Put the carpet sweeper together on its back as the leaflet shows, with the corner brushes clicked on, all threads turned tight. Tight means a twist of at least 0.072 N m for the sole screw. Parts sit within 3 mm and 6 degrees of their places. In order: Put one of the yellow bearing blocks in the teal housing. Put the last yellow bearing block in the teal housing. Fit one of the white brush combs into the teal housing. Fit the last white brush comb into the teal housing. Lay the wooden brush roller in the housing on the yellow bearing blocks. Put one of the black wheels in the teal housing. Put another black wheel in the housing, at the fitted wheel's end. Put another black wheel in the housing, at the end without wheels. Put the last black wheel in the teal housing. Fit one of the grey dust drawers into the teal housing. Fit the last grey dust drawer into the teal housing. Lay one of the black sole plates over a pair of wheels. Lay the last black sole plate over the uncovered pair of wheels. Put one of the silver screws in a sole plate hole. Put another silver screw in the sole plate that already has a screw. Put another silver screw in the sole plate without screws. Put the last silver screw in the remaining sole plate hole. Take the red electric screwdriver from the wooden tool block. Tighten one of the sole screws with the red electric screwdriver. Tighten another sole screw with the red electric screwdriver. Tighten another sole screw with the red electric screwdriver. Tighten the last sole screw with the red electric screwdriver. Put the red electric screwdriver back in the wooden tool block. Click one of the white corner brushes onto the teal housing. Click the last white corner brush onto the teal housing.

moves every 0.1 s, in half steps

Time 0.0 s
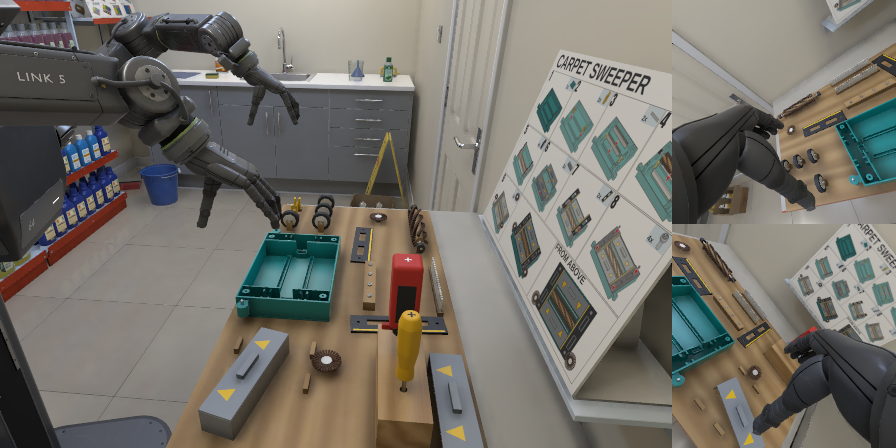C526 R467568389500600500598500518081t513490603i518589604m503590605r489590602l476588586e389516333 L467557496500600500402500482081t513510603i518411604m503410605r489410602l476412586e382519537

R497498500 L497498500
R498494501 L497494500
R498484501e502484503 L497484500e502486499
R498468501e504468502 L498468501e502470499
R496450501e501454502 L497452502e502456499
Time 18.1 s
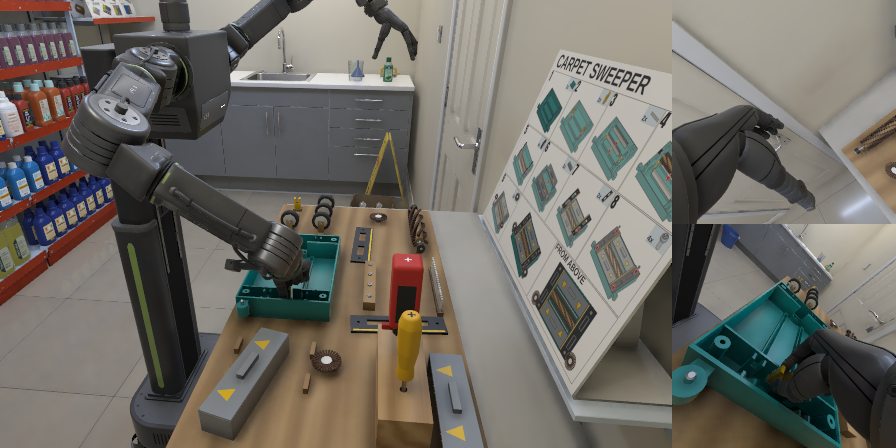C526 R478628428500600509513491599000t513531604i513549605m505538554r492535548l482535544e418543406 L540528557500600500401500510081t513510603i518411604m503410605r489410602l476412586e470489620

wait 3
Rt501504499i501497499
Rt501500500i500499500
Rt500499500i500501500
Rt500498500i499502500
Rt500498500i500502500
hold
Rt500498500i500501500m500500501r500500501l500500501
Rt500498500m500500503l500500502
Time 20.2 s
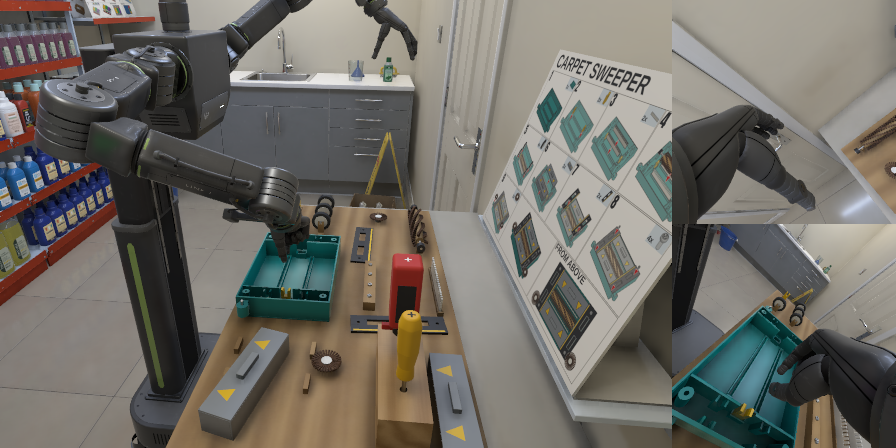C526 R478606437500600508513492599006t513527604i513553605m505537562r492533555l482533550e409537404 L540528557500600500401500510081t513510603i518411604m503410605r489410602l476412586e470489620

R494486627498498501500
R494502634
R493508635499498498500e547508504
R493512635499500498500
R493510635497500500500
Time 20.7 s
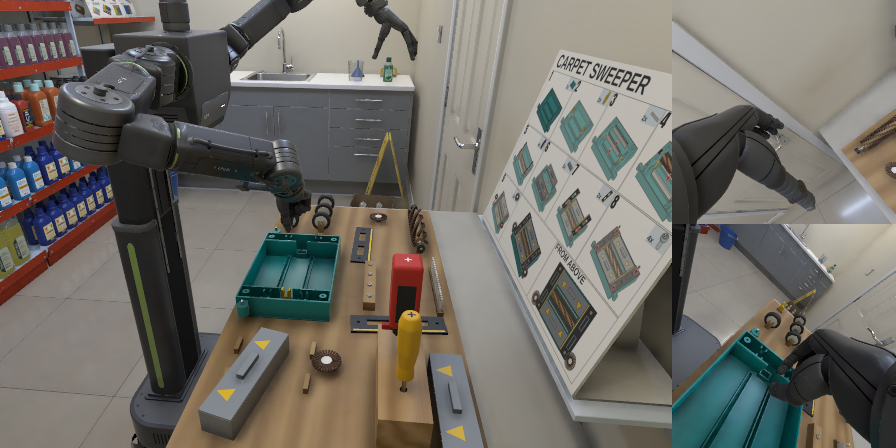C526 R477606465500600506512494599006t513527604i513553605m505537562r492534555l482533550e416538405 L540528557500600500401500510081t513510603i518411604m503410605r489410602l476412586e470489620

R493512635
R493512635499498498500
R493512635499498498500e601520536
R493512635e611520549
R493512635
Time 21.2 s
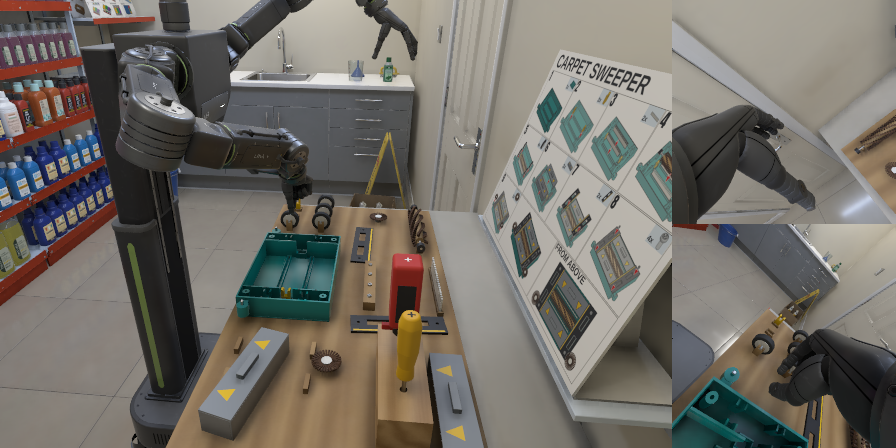C526 R477609494500600503511497599006t513527604i513553605m505537562r492534555l482533550e437543411 L540528557500600500401500510081t513510603i518411604m503410605r489410602l476412586e470489620

R491512636499498498500
R491512636497498500500
R493512635
R492512633
R492514633499500498500e583544610
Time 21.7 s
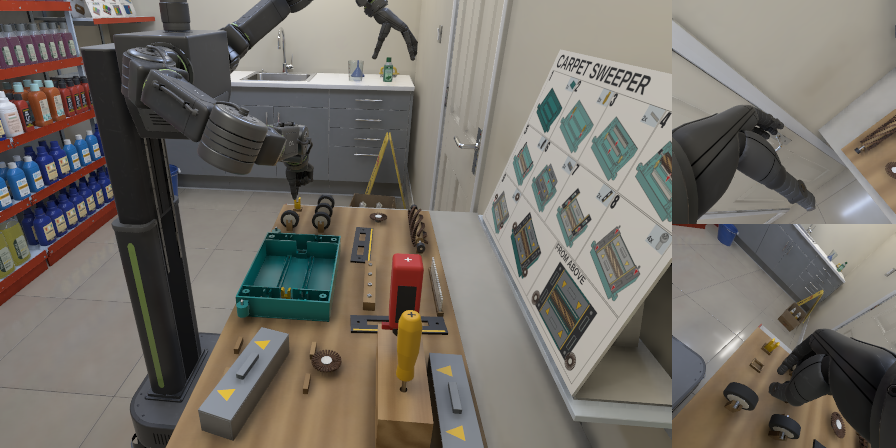C526 R476612523499600501510499599006t513527604i513553605m505537562r492534555l482533550e460551429 L540528557500600500401500510081t513510603i518411604m503410605r489410602l476412586e470489620

R492520631e573542613
R491528612499500498500
R493536583
R494532551
R496520522
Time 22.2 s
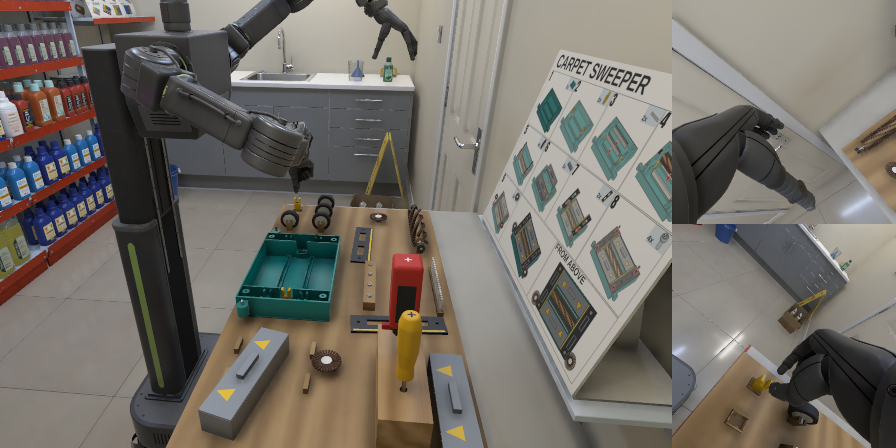C526 R475618545500600500510500599006t513527604i513553605m505537562r492534555l482533550e471559449 L540528558500600500401500510081t513510603i518411604m503410605r489410602l476412586e470489620

hold
hold
hold
R498500501
R498508501t500495500i500504500
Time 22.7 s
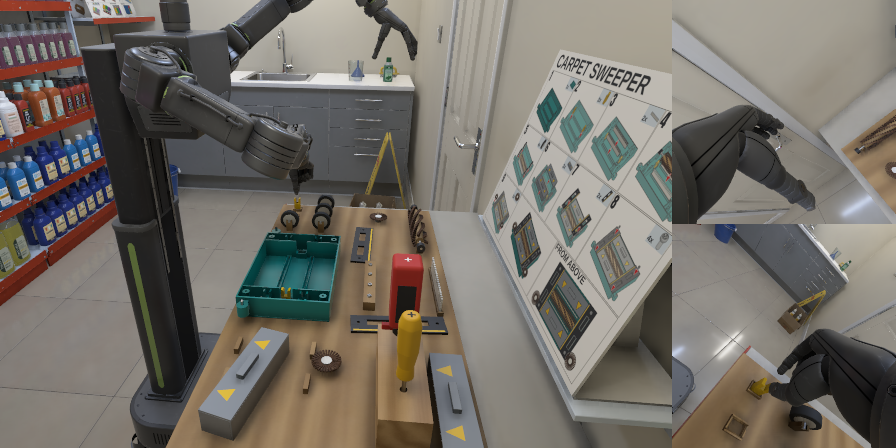C526 R475619546500600500510500599006t513526604i513553605m505537562r492534555l482533550e471560450 L540528557500600500401500510081t513510603i518411604m503410605r489410602l476412586e470489620

R499522498499500498500
R498538497t500496500
R498546497
R499544498
R497534500
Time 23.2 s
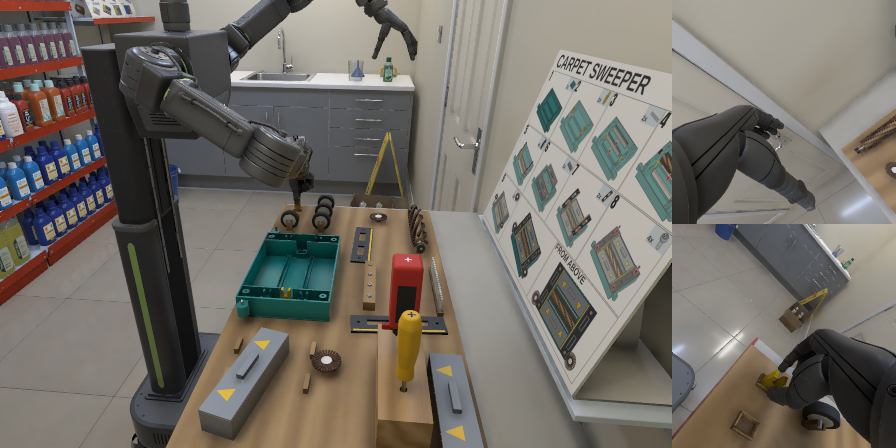C526 R475627546500600500510500599012t513522604i513556605m505537562r492534555l482533550e470564451 L540528557500600500401500510081t513510603i518411604m503410605r489410602l476412586e470489620

R497520500
R497508500
hold
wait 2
Rt500505500i500495500
hold
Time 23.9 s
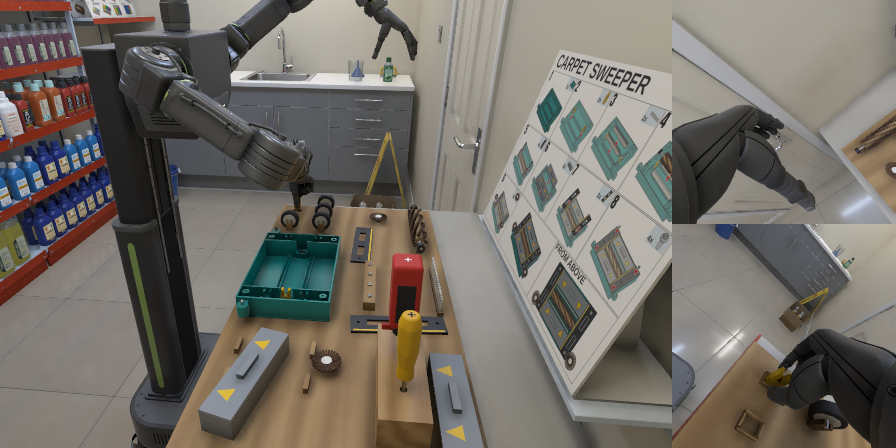C526 R475629546501600500510500599011t513523604i513556605m505537562r492534555l482533550e469566451 L540528557500600500401500510081t513510603i518411604m503410605r489410602l476412586e470489620

Rt500505500i500495500
Rt500504500i500495500
Rt500504500i500495500
Rt500504500i501494500
Rt500501500
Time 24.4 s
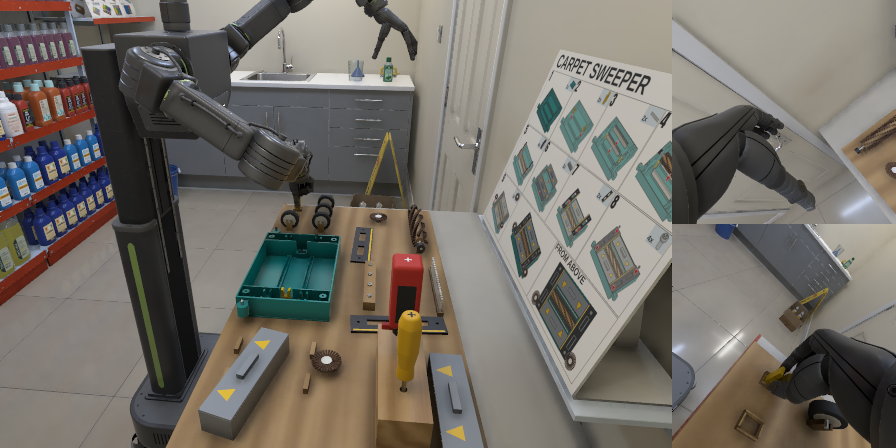C526 R475629546501600500510500599002t513528605i513549606m505537562r492534555l482533550e469566451 L540528557500600500401500510081t513510603i518411604m503410605r489410602l476412586e470489620

Rt500505498i501495498m500499499r500500499l500500499
Rt501508497i501492496m500500497r500500497l500500498
Ri501493497
R497488500t501509498i501492498m500500497l501500498
R497468500m500500497r500500498l501500498
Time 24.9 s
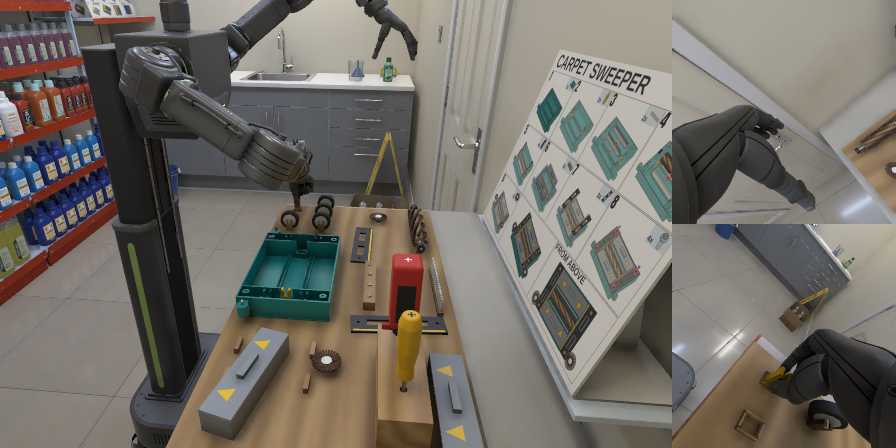C526 R475629546501600500510500599000t513529604i513548606m505537559r492534553l482533548e469566451 L540528557500600500401500510081t513510603i518411604m503410605r489410602l476412586e470489620

R499440498r500500498
R499410498i502491497m500500497r500500498l500500498
R500396483
R502398454m500500498r499501498l500500498e502426454
R506420422
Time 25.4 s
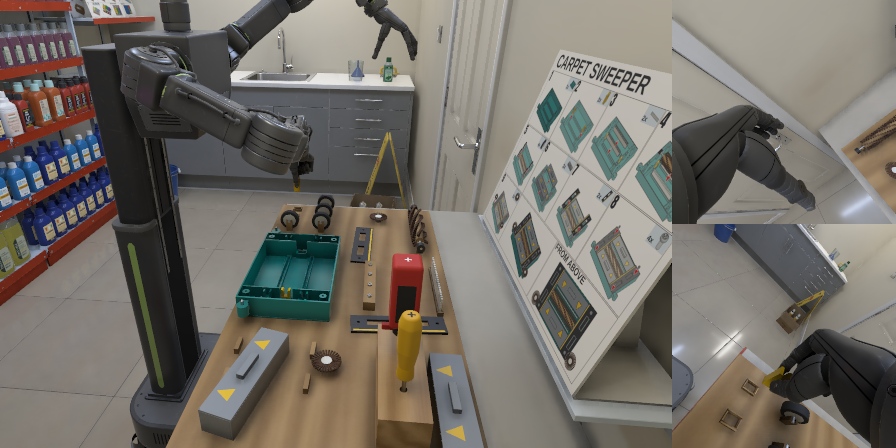C526 R476611543501600500510500599000t513529605i514547606m505537555r492534550l482533545e471555446 L540528557500600500401500510081t513510603i518411604m503410605r489410602l476412586e470489620

R509448395
R512470379
R513480373498498501500
R513484373
R515486372m500500499r500501499l500501500
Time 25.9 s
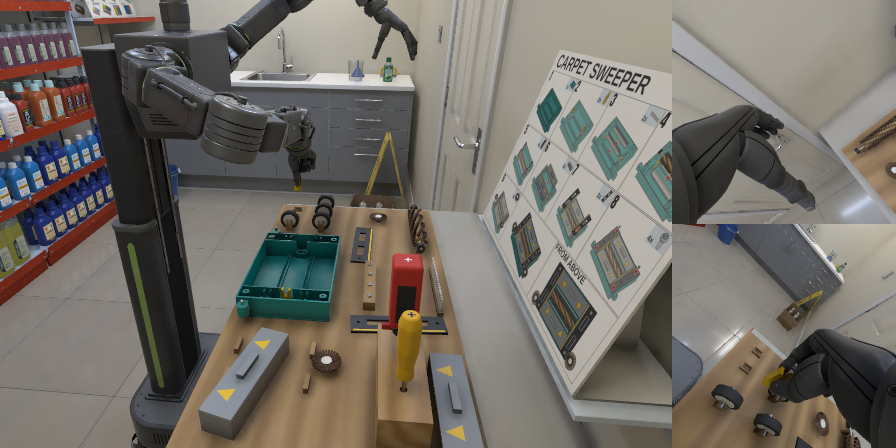C526 R478603517501600500510500600000t513529605i514547606m505537555r491534549l482533545e457545425 L540528557500600500401500510081t513510603i518411604m503410605r489410602l476412586e470489620

R515486372
R514486370
R514488370
R514492370
R512516386e433490471
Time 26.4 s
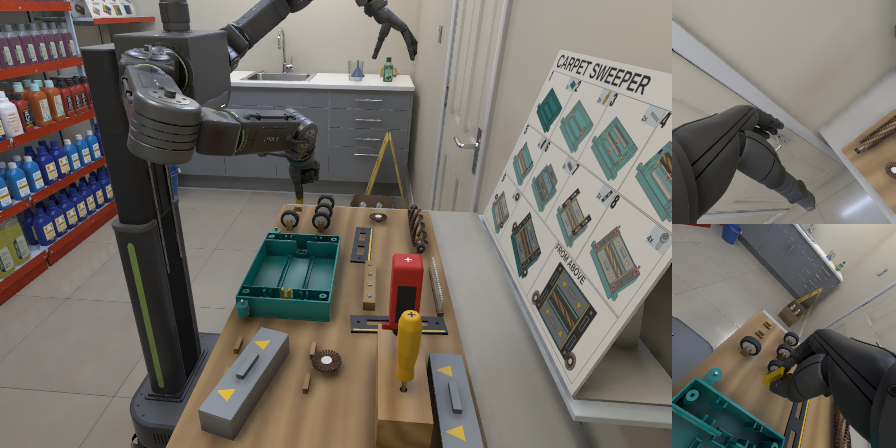C526 R481600489501600500509500600000t513529605i514547606m505537554r491535549l482534544e435540410 L540528557500600500401500510081t513510603i518411604m503410605r489410602l476412586e470489620

R510554410
R507586441
R504602470
R500592490500500500500t502509497l500501499
R497570500
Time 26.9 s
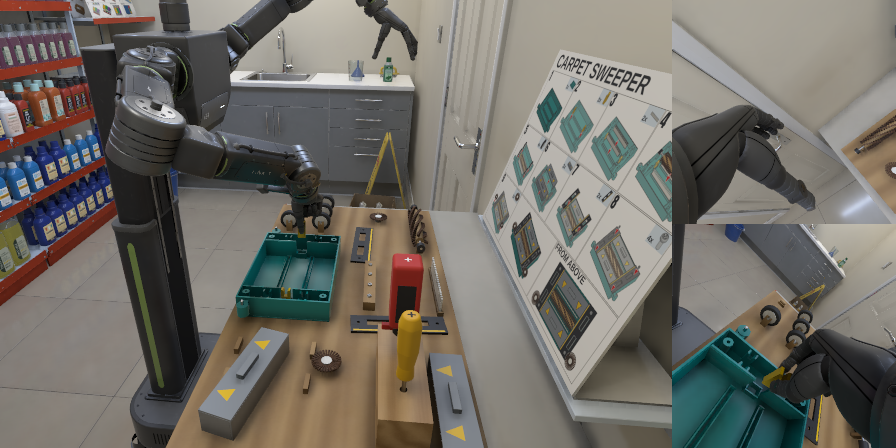C526 R483617476500600500509500600000t513529605i514547606m505537554r491535549l482534544e431544409 L540528557500600500401500510081t513510603i518411604m503410605r489410602l476412586e470489620

R496542501
hold
hold
hold
hold
hold
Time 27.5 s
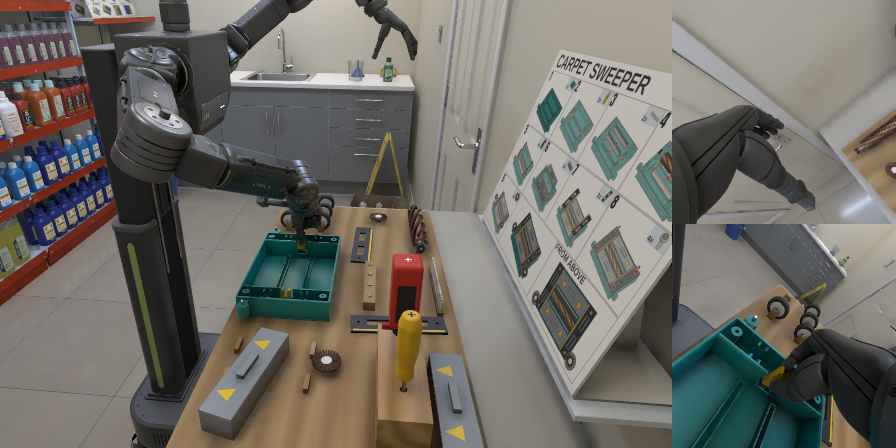C526 R483622476500600500509500600000t513530604i514547606m505537554r491535548l482535544e432546410 L540528557500600500401500510081t513510603i518411604m503410605r489410602l476412586e470489620

R500498500504506499500
R499500498506512498500
R497510500506512498500
R496520501
R497526500
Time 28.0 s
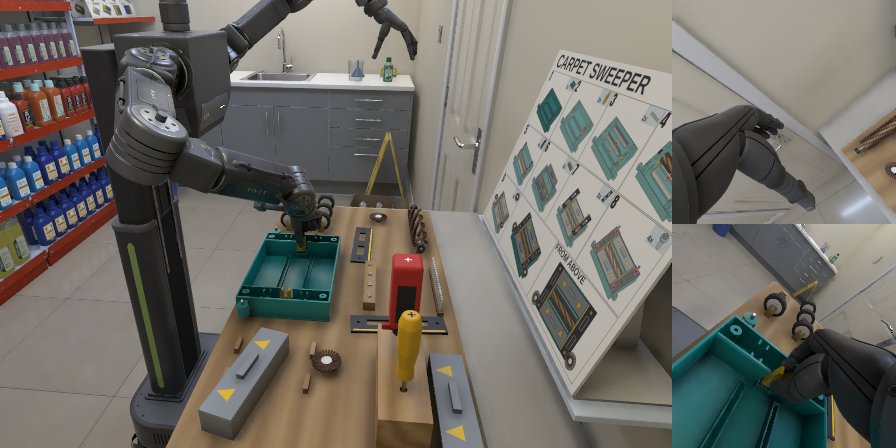C526 R483624476501600503515497599000t513530604i514548606m505537554r491535548l482535544e431547409 L540528557500600500401500510081t513510603i518411604m503410605r489410602l476412586e470489620

R498524501
R498520501
R498514501
R498508501
Rt502508498
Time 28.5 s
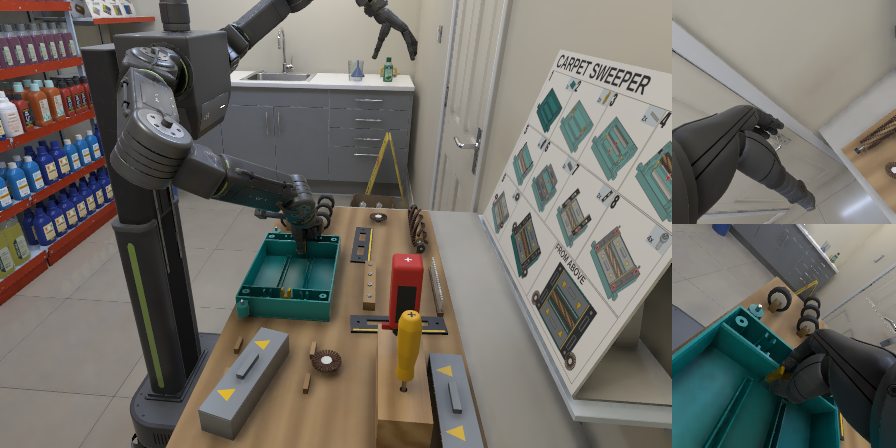C526 R483628476501600503515496599000t513530604i514548606m505537554r491535548l482535544e432549410 L540528557500600500401500510081t513510603i518411604m503410605r489410602l476412586e470489620

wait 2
R498500501t501504499i500496499
Rt500500499i500501500
Rt500499500
Rt500498500i500502500
Rt500498500i500502500
Rt500497500i500503500
Rt500496500i499506500m500499502r500500502l500500501
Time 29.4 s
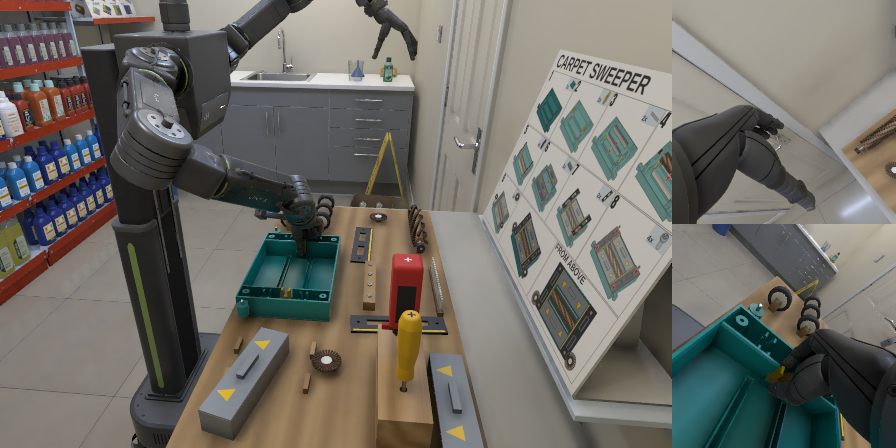C526 R483628476501600503515497599005t513527605i514551606m505537554r491535548l482535544e432549410 L540528557500600500401500510081t513510603i518411604m503410605r489410602l476412586e470489620

Rt500497500i499505499m500499504r500500503l500500503
Ri499503499r500499503l501498504
Rr500500502l500499502
Ri499500500m500500502r500500502l501498503
Rr500500502
R498488501m500500502
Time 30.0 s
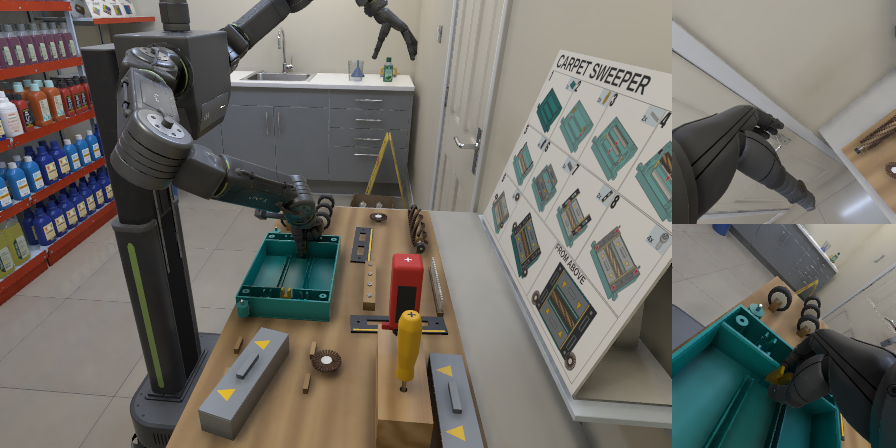C526 R483628476501600503515497599009t513524605i513555605m506536559r492535553l482532548e432549410 L540528557500600500401500510081t513510603i518411604m503410605r489410602l476412586e470489620

R498468501t499500500m500500502r500500502l500500501e497482495
R500438500e491470491
R503408498500502500500m500500502
R519396492500512500500r500499501
R543398482500528500500l500500501
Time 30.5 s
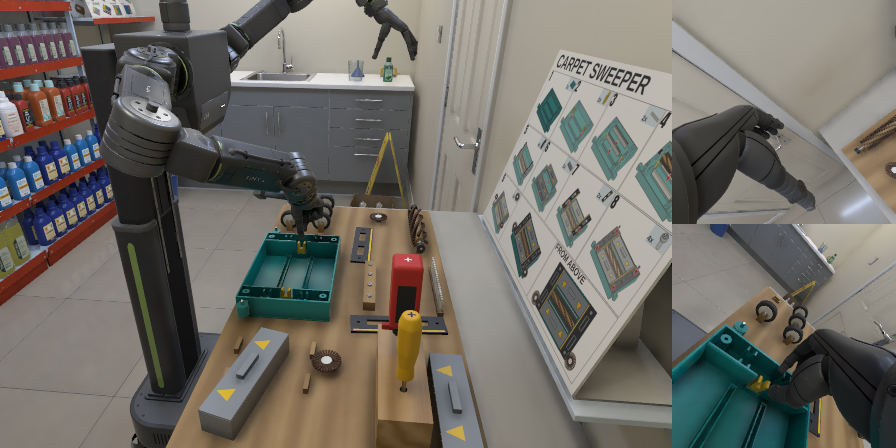C526 R484614475502600503517497598009t512524605i512555605m506536561r492534555l482532550e428543408 L540528557500600500401500510081t513510603i518411604m503410605r489410602l476412586e470489620

R571424469501544502500m500501501
R596460459500558503500
R610492451498566501500
R616510450497570500500e542498514
R615516448497570500500e550496519
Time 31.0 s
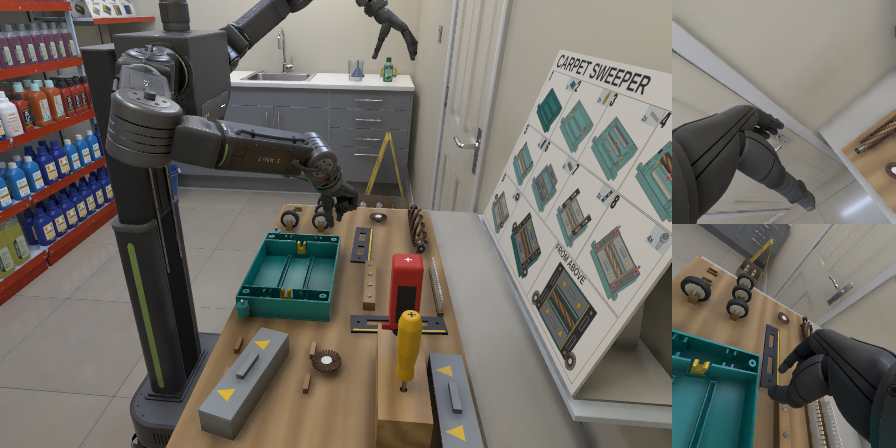C526 R505606466501600502557498582010t512524605i512555605m506537562r492534555l482532550e432541409 L540528557500600500401500510081t513510603i518411604m503410605r489410602l476412586e470489620

R616516450497570500500
R616516450497570500500
R616516450497572500500
R618516448499572498500
R618516448499572498500
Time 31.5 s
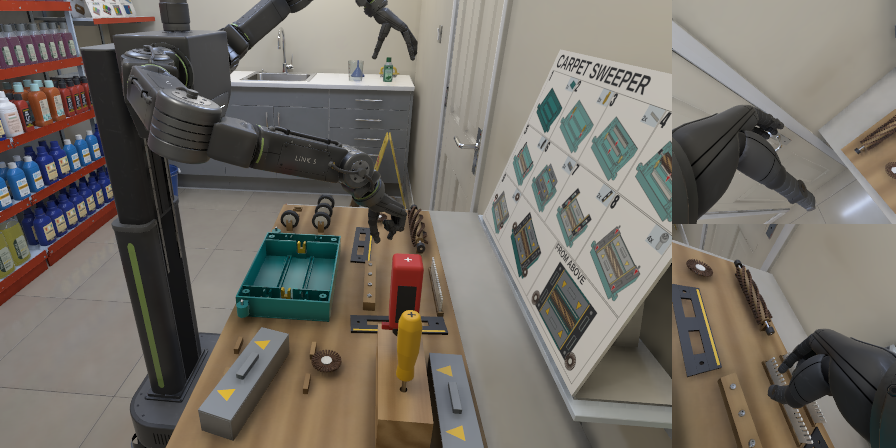C526 R531610454500600501591500542010t512524605i512555605m506537562r492534555l482532550e445541415 L540528557500600500401500510081t513510603i518411604m503410605r489410602l476412586e470489620

R615520448497570500500
R612526450497568500500e579520569
R593532459496558498500e575522572
R568538471496542498500
R539534482496526498500
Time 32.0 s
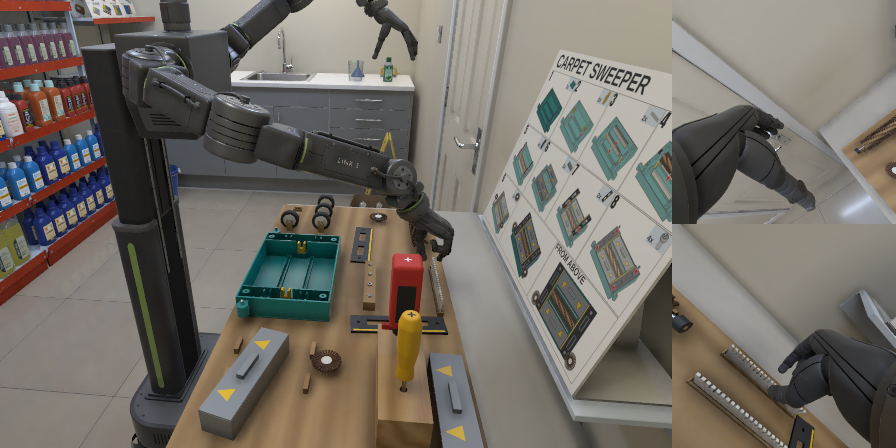C526 R553616444499600501600501496010t512524605i512555605m506537562r492534555l482532550e461546428 L541528557500600500401500510081t513510603i518411604m503410605r489410602l476412586e470489620

hold
R503508498
hold
hold
hold
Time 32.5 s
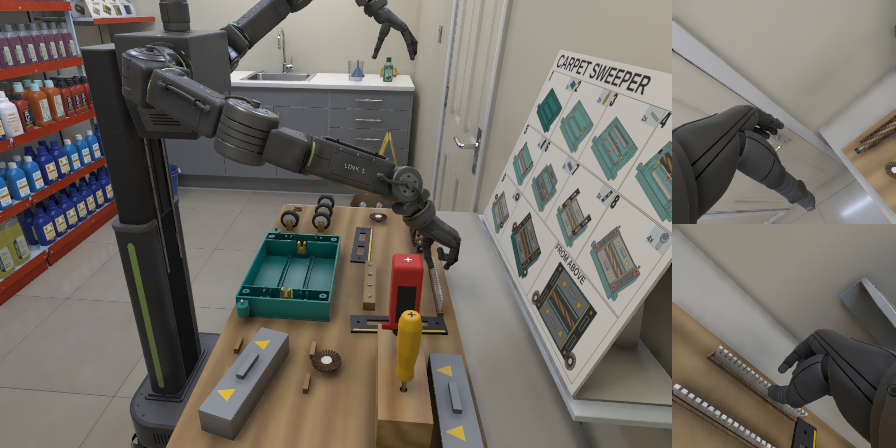C526 R556619442500600500600500491010t512524605i512555605m506537562r492534555l482532550e463548431 L540528557500600500401500510081t513510603i518411604m503410605r489410602l476412586e470489620

hold
hold
R498498504
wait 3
Rt500499500i500501500
Rt500492502i500510502m499501510
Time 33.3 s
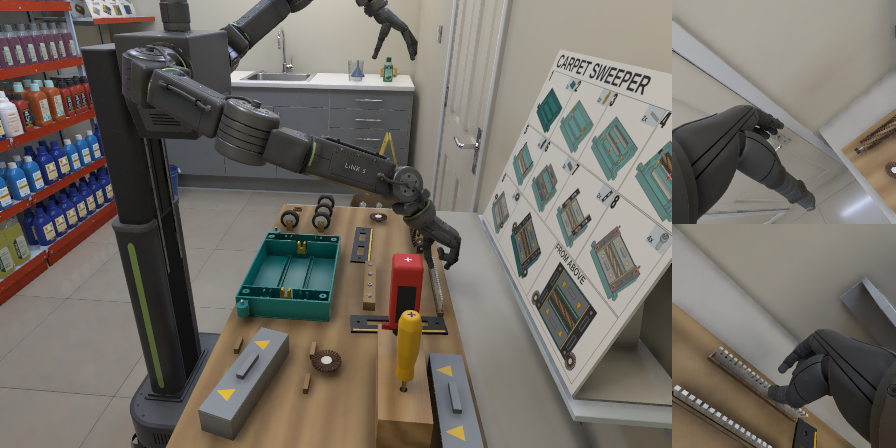C526 R556619443500600500600500491010t512523605i513556605m506537563r492534555l482532550e463548432 L540528557500600500401500510081t513510603i518411604m503410605r489410602l476412586e470489620

Rt500480502i503522502m498508527
Rt500471499i506529499m498533539
Rt501474497i506523497m500546532
Ri505513497m501544516
hold
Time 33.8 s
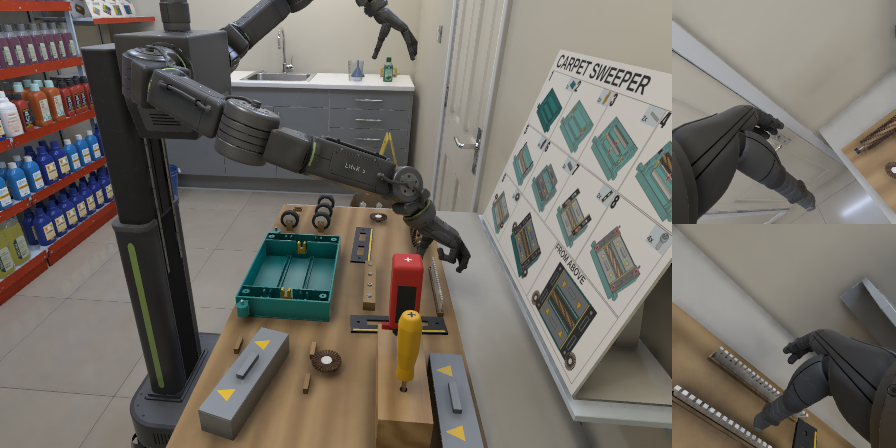C526 R556619443500600500600500491081t513491604i519588605m504583606r492534555l482532550e463548432 L540528557500600500401500510081t513510603i518411604m503410605r489410602l476412586e470489620

Rm501511499
hold
hold
Rt500505501i500492501m500494500
R496500501t500510501i500487501m500488500
Rt500513501i500487500m500487500
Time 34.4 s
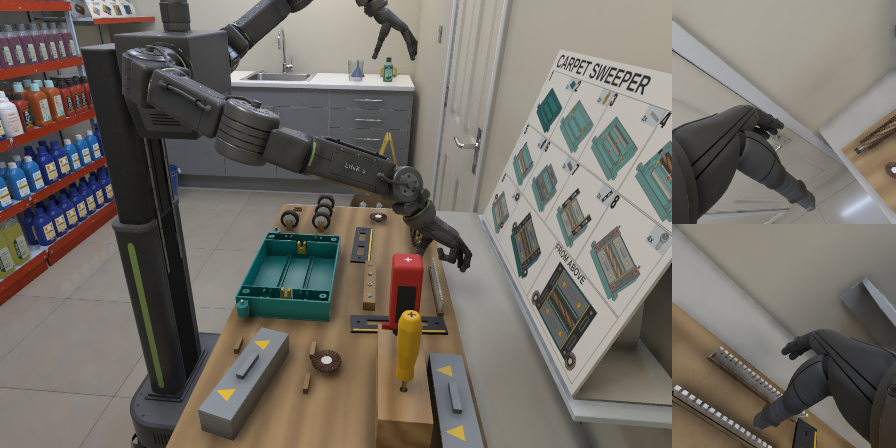C526 R556619443500600500600500491075t513495604i520581606m505584605r492534555l482532550e463548432 L540528557500600500401500510081t513510603i518411604m503410605r489410602l476412586e470489620

R496502501t499512500i500489500m500488500
Rt499511500i500489500m500488500
Rt500512500i500488500m500488500
R497500502t500512500i500488500m500488500
R497502502t500511500i500488500m500488500
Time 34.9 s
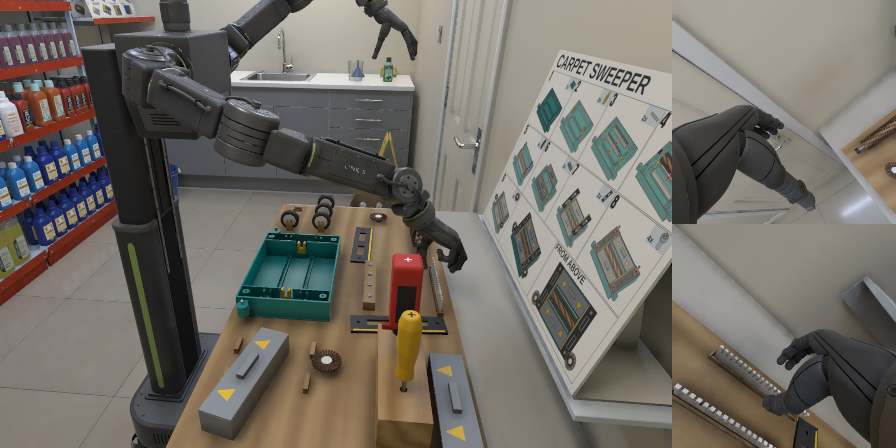C526 R556619443500600500600500491038t513513605i520563605m505564605r492534555l482532550e463548431 L540528557500600500401500510081t513510603i518411604m503410605r489410602l476412586e470489620

Rt500510500i500495500m500490500
Rt500503500i500496500m500495500
R497500500t500504500i500498500m500497500
R496502501t500502499
R496502501502502499500t501507498i500496499m500496499r500500498l501501498
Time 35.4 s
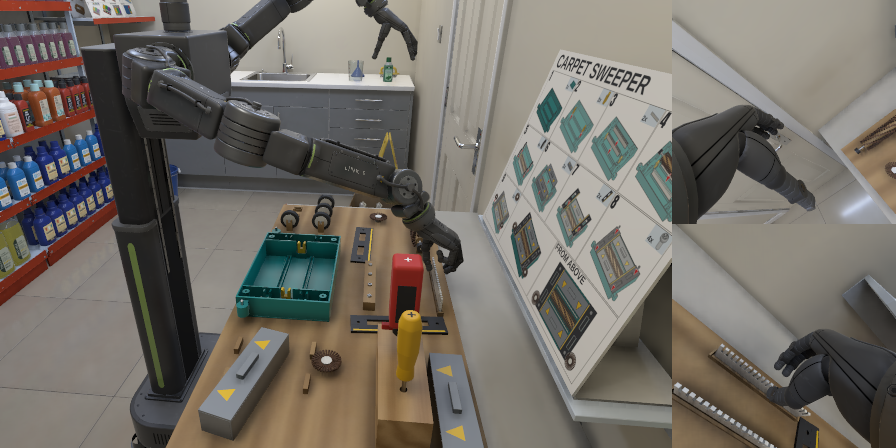C526 R556620442500600500600500491020t512522605i520555606m505555605r492534555l482532550e463548432 L540528557500600500401500510081t513510603i518411604m503410605r489410602l476412586e470489620

Rt500501500i500499500m500499500r500501500l501500500
Rt500504499i500498499m500498499r500500499l500500499
R497500502t500499501i500502500m500502500r500500501l500500501
hold
R498502501m500502501
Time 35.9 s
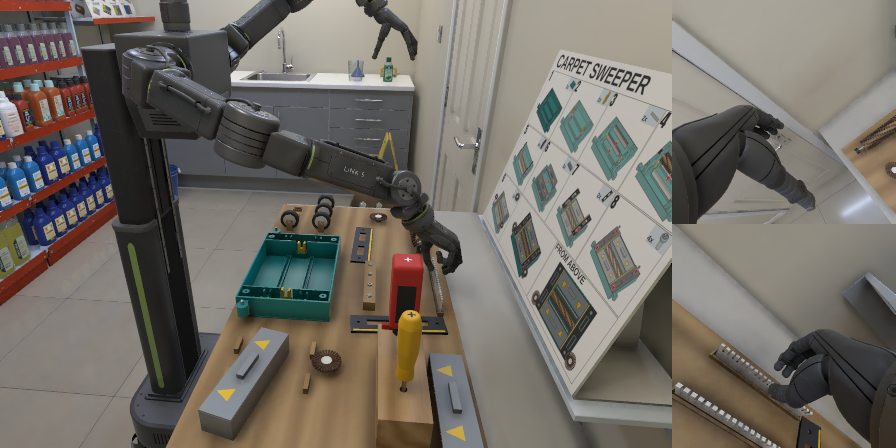C526 R555621443500600501600500490017t513525604i520554605m505554605r492534555l482533550e463549432 L540528557500600500401500510081t513510603i518411604m503410605r489410602l476412586e470489620

hold
R496500501
R496500501
R496504501
R497516502
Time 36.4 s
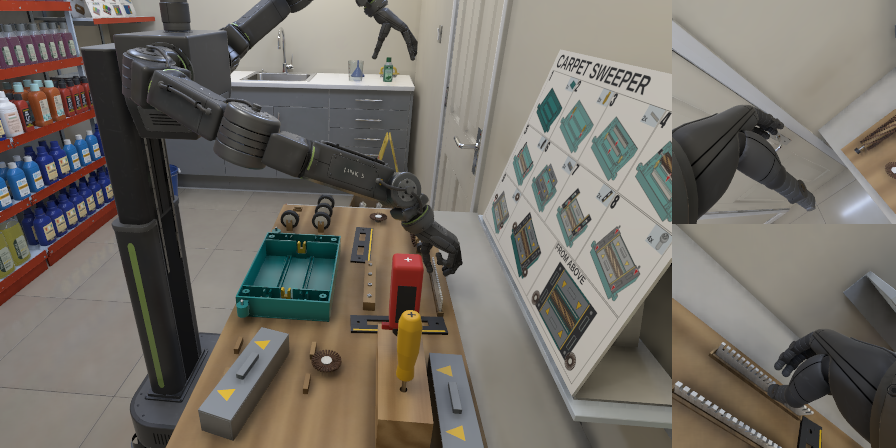C526 R555621442500600501600500490018t513524605i520555605m505555605r492534555l482533550e463549432 L540528557500600500401500510081t513510603i518411604m503410605r489410602l476412586e470489620

R497528502
R498532501
R497526500
R497514500499500498500
hold
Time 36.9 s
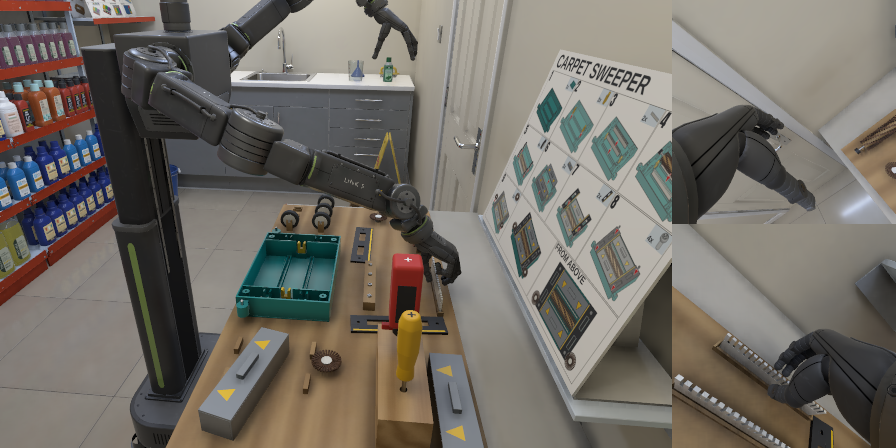C526 R556627442500600500600500490018t513524605i520555605m505555605r492534555l482533550e464553434 L540528557500600500401500510081t513510603i518411604m503410605r489410602l476412586e470489620

hold
hold
R497498502
Rt500503500i500498500m500497500
Rt500505500i500496500m500495500
Rt500505500m500495500
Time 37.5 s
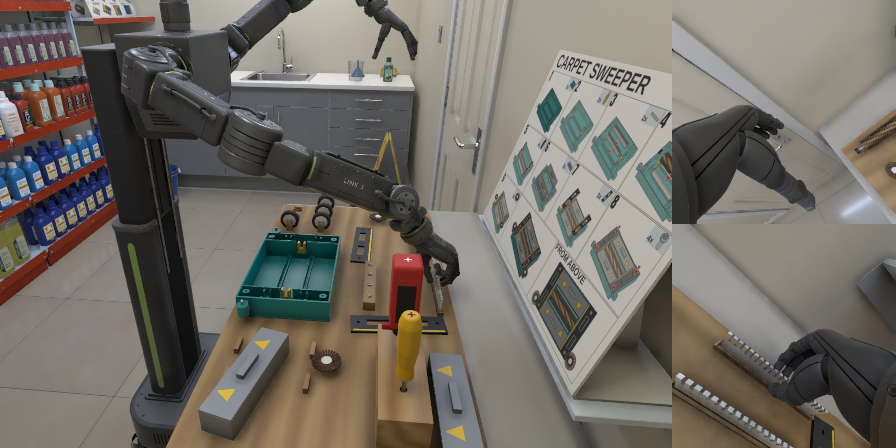C526 R556627442500600500600500490012t513527605i520552605m505552605r492534555l482533550e464553434 L540528557500600500401500510081t513510603i518411604m503410605r489410602l476412586e470489620

Rt500505500i500496500m500495500
Rt500505500i500496500m500495500
Rt500505500i500496500m500495500
Rt500505500i500496500m500494500
Rt500505500i500495500m500497500
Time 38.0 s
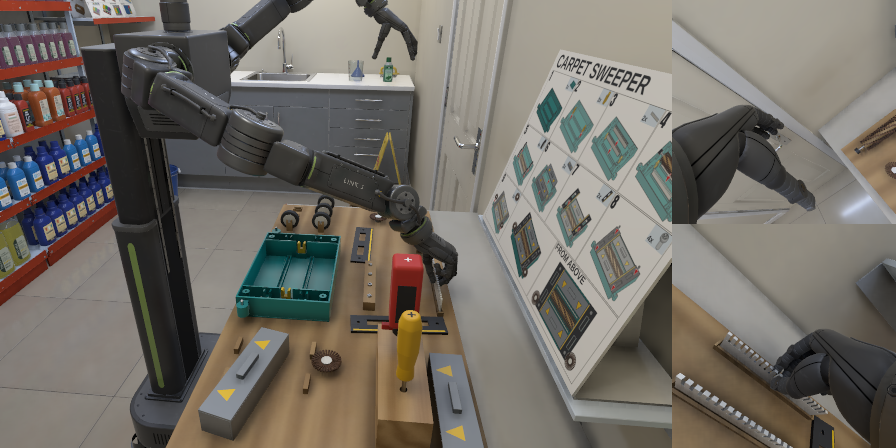C526 R556627442500600500600500490001t513533605i520547605m505546606r492534555l482533550e464553434 L540528557500600500401500510081t513510603i518411604m503410605r489410602l476412586e470489620

Rt500500499i500495500m500500499
Rt500504499i500498500m500497499
Rt500509497i499499499m500494498r500500499l500500499
Rt501511497i499498499m500494498r500500497l500500498
R496494501i499498498
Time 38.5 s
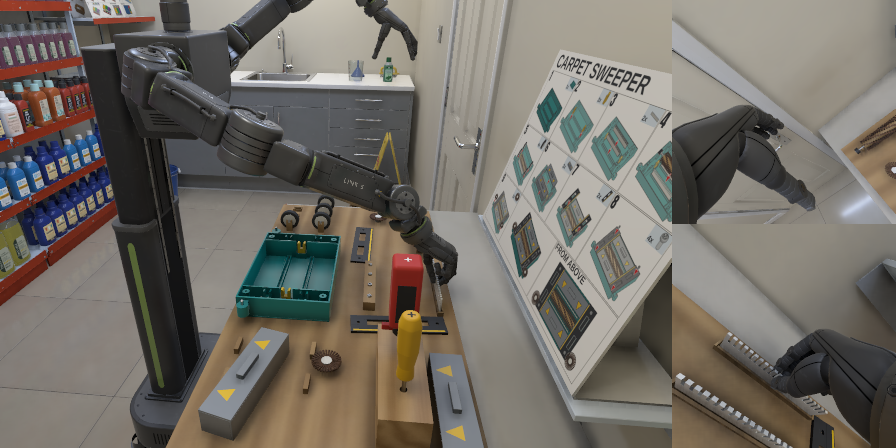C526 R556627442500600500600500490000t513533605i520546606m506545606r492534554l482533549e464553434 L540528557500600500401500510081t513510603i518411604m503410605r489410602l476412586e470489620

R496478501l501500498
R496454501m499494497r500500498l501500498
R488424504r500500498
R473402504e474444457
R443404509i499496499r500500498l500500498
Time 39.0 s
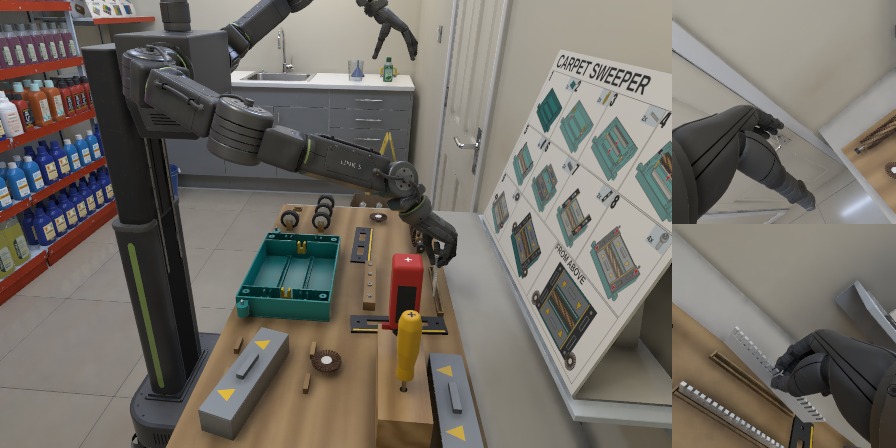C526 R553614443501600500600499490000t513534605i520546605m505545606r492534551l483533547e461547429 L540528557500600500401500510081t513510603i518411604m503410605r489410602l476412586e470489620

R413422512
R388454515
R377482516
R372502517
R371510518t500508497r500501499l500501499e419492455
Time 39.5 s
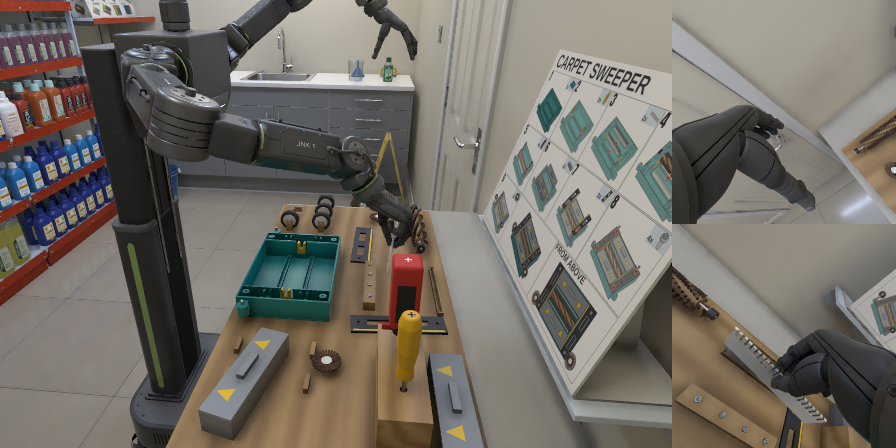C526 R529607446502600500599498490000t513534605i520546605m505544606r492534550l482533545e443540414 L540528557500600500401500510081t513510603i518411604m503410605r489410602l476412586e470489620

R371512518
R369512519
R368514518
R371516518t500509497m500496498r499501499l500501500
R375530517
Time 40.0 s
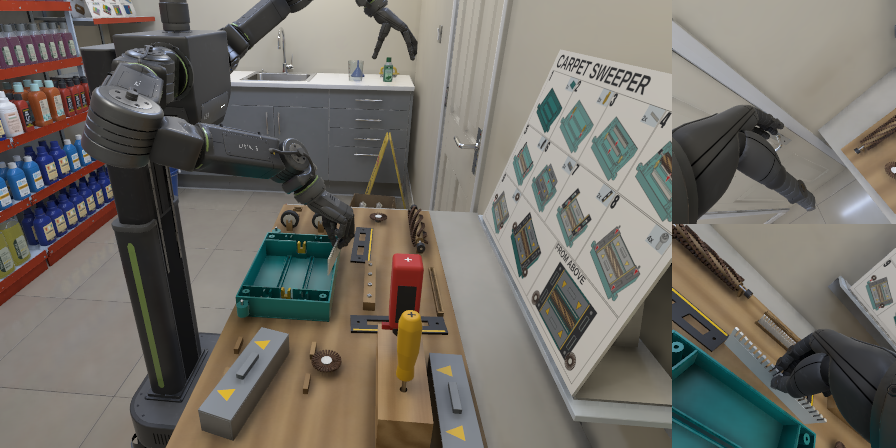C526 R501610450502600500599498490000t513534605i520546605m505544606r492535548l482534544e424540406 L540528557500600500401500510081t513510603i518411604m503410605r489410602l476412586e470489620

R389544517
R419556513
R450558509
R476540505
R490520503501500502500
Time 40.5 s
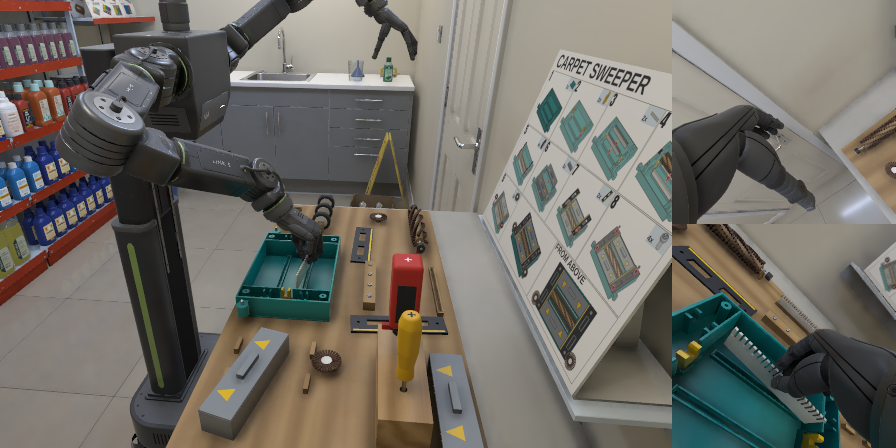C526 R487621452501600500600499490000t513534605i520546605m506544606r491535548l482535544e417542405 L540528557500600500401500510081t513510603i518411604m503410605r489410602l476412586e470489620

hold
hold
hold
R498498501498486497500
R498498501497474492500
